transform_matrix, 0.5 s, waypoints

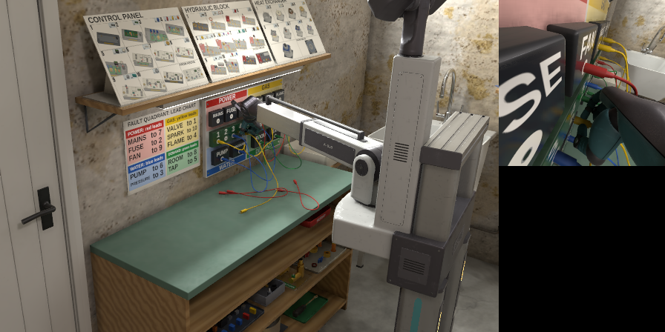R 827 -399 221, 46 4 -89, -10 -99 -9, 0, tips 15 37 104, 20 57 103, 7 32 72, -8 29 66, -17 30 58. Base. Camera -443 1657 1027, 48 -80 -37, -85 -52 2
matrix: 0.885 -0.097 0.456 0.827 -0.129 -0.991 0.040 -0.399 0.448 -0.094 -0.889 0.221; gripper: 0.000; thumb: 0.015 0.037 0.104; index: 0.020 0.057 0.103; middle: 0.007 0.032 0.072; ring: -0.008 0.029 0.066; little: -0.017 0.030 0.058
base: 0.000 0.000 0.000

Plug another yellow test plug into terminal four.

matrix: 0.885 -0.093 0.455 0.835 -0.126 -0.991 0.041 -0.397 0.448 -0.094 -0.889 0.220; thumb: 0.021 0.056 0.091; index: 0.023 0.041 0.092; middle: 0.007 0.033 0.070; ring: -0.008 0.029 0.063; little: -0.016 0.031 0.058
base: 0.000 0.000 0.001
